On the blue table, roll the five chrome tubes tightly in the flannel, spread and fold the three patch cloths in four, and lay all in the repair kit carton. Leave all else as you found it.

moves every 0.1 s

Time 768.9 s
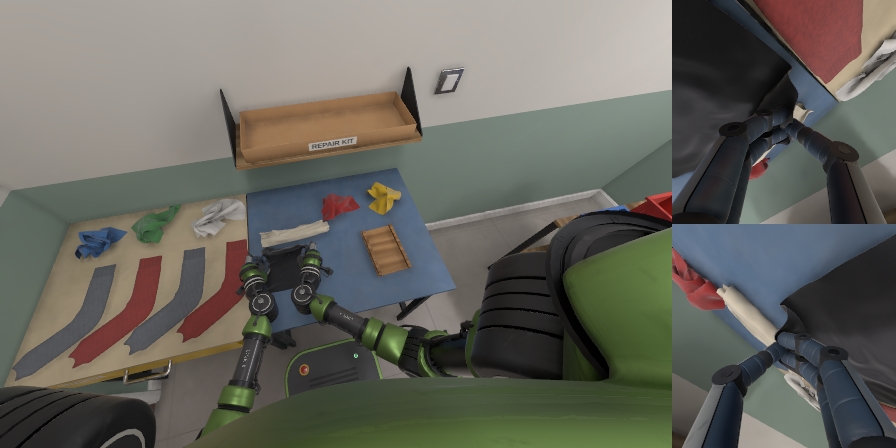C558 R469709348479568571457558431000t500493645i512502646m488503647e546658257 L427709339491568573432442545000t500509645i512498646m488498647e435655209

R504509483504500502500 L504509483505500501500
R504510484504500501500 L504510483504500501500
R504510484503500501500 L504510484504499501500
R504510485503500501500 L504510485503499501500
R504510486503500501500 L504510486502500501500
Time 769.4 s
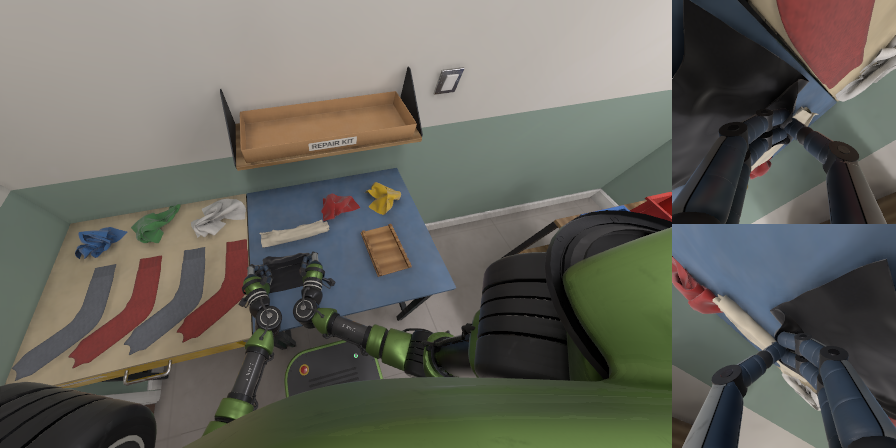C558 R470713341478563574456562435000t500493645i512502646m488503647e549658256 L428713332489563577433438541000t500509645i512498646m488498647e433653205

R503508489 L503508489502500501500
R502506492 L502506491
R501503495 L501504495
hold
L501500499
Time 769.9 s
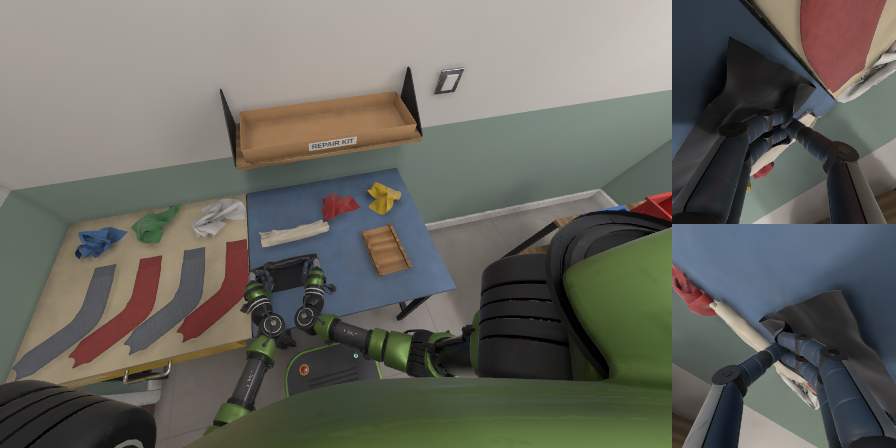C558 R471716338478562576456563436000t500493645i512502646m488503647e549658256 L429716329488562578433437540000t500509645i512498646m488498647e432653204

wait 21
Rt500526484i500481489 Lt500475485i500518489m500522487
Rt500516490i500491493m500488492 Lt500484491i500509494m500512492
Rt500498498i500507499m500507498 Lt500501498i500493499m500494498
Rt500486500i500515500m500514499 Lt500512501i500483501m500483500
Rt500483502i500519502m500517500 Lt500515502i500482501m500482500
Rt500484502i500516502m500516501 Lt500514502m500484501
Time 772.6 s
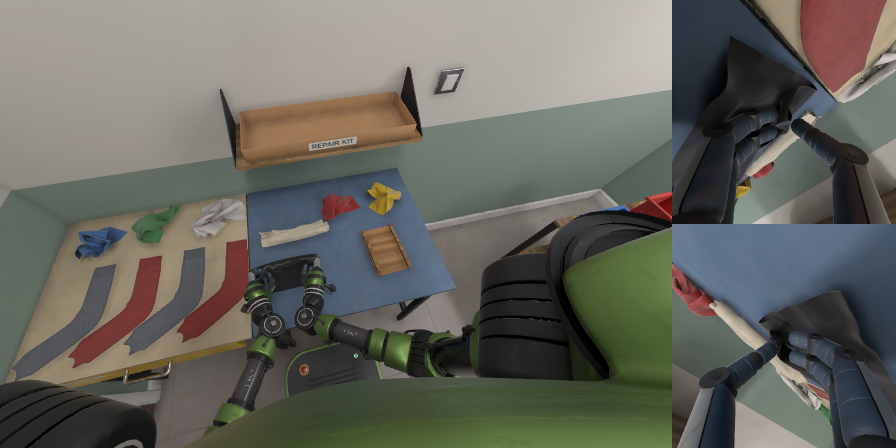C558 R471716338478562575456563436018t500481645i512517646m488515646e549658256 L429716329488562578433437540020t500519645i512482646m488483646e431653203

Rt500494501i500508501m500509501 Lt500506500i500494500m500493500
Ri500502500 Lt500501500i500498500m500498500
Rm500501500
R501499498 L501498498m500501500
R502497496501500499500 L501496496i500499501
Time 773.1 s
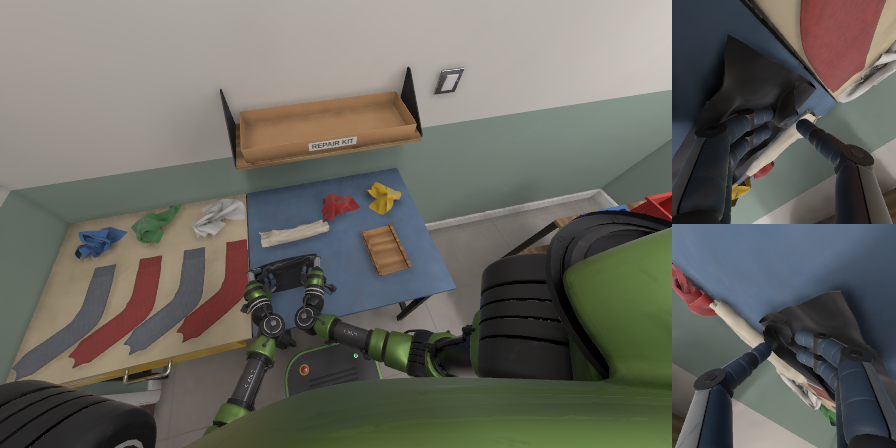C558 R471716338478562575456563436026t500477645i512520646m488521646e549658256 L429716329488562578433437540026t500522645i512480646m488478646e431653203

R503494493501498498500 L501494493500501502500
R504492491502497496500 L500492490500502503500
R506492488501496495500 L500492487499503503500
R507492487499496495500 L500492486498503502500
R507492487498496496500 L501492485496503502500
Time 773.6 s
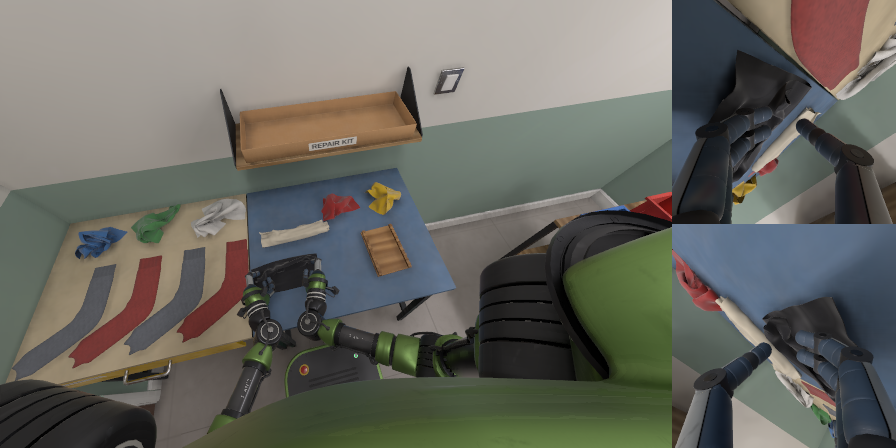C558 R473713334478562575462565435027t500478645i512521646m488521646e554658255 L429713324489562577436436543026t500522645i512479647m488479646e430651198

R506492487496497496500 L501492486495502501500
R506491487494497496500 L501492485493502501500
R505490487492497495500 L500491486491502500500
R505489488490496495500 L500489487489503499500
R505489490489496495500 L501488489488503499500
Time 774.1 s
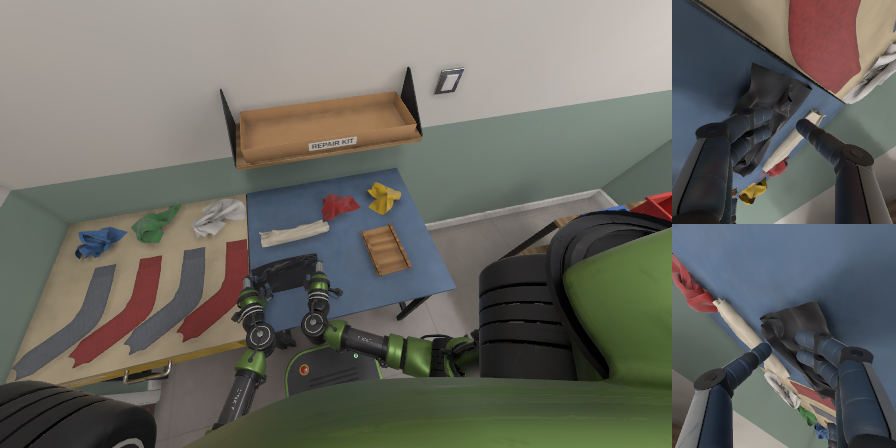C558 R475709328479572566471560425027t500478645i512521646m488521646e560657253 L429709318491572569438442553026t500522645i512479647m488479646e430648192

R505488493488496495500 L500487492487503498500
R504487495486496495500 L500486495486503498500
R502486497485496495500 L499485497484503497500
R501485499485496495500 L500485498484503498500
R501485499485496495500 L500485499484503498500
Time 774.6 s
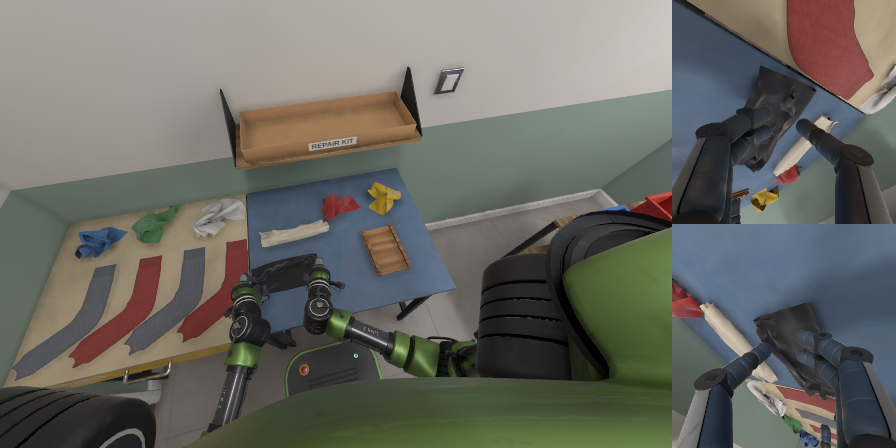C558 R477704326482586548479544413027t500478645i512521646m488521646e563656251 L429703315496586551439457567026t500522645i512479647m488479646e433647190

R501486499486497496500 L500486499486503498500
R500488500489497496500 L500488499488503498500
R500491500492498497500 L500491499491502498500
L501495500
R501497500
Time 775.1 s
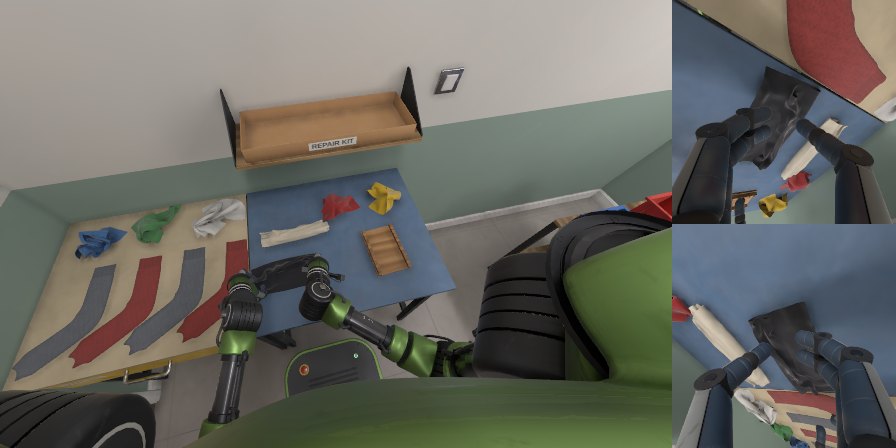C558 R477700326484592535484533407027t500478645i512521646m488521646e560657250 L429700315500592539441469574026t500522645i512479647m488479646e436650194

hold
hold
R500500499
Rt500496500i500505500m500504500 Lt500505500i500495499m500495500
R500501500499499500500 L500501499499498499500
R500503501498498499500i500504500 L500503499498495499500i500496500
